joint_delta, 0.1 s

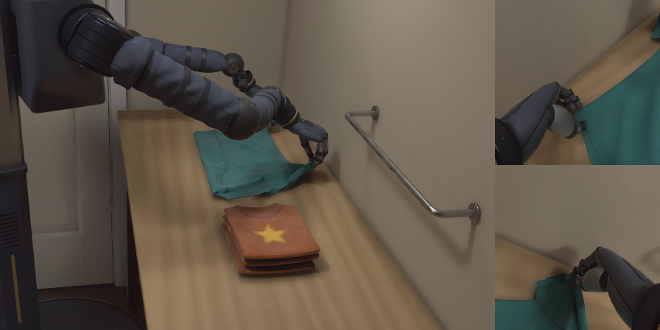R joints 58 22 -77 68 14 -74 90, 689 -186 58, 15 -9 -98, 83 -52 18, 0, tips 16 43 125, 22 53 126, 4 50 127, -12 47 122, -28 49 109. L joints 54 13 -53 46 46 -44 3, 720 119 30, 2 -2 -100, -93 38 -3, 28, tips 15 -25 124, 21 -68 126, 4 -68 125, -13 -69 122, -28 -71 109. Torso joints 737. Camera -372 -1442 864, 49 74 -46, 85 -52 7

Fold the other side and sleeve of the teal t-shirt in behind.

R500500500500500499500500t507546471i496473485m501484490r500500500 L501493500486497510499499t500500500i500500500m500500500r500500500l500500500
